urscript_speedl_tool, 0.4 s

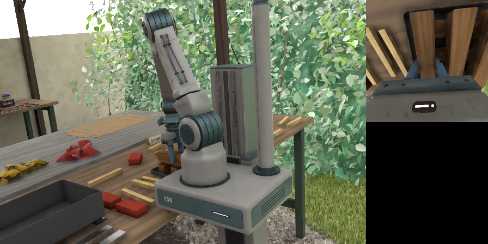R -70 505 1450, 0 100 -1, 71 1 71, 40. Base. Camera 585, -2 24 97, 100 9 0

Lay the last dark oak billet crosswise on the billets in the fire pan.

speedl(in_tool([0.000, 0.001, 0.022, -0.02, 0.00, 0.00]), a=5)
rq_move(138)
set_base([0.000, 0.000, 0.000])
